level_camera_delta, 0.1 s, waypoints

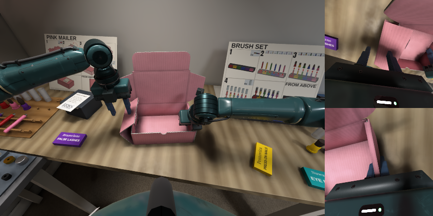R 113 418 370, -2 87 49, 100 -1 5, 9. L -151 330 350, 8 100 1, 100 -8 5, 47. Base. Head 0 42. Camera 1220, 0 67 74, 100 0 0

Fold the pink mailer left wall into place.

R500512502500500501498 L521503502499500505503 B500500500 E502497
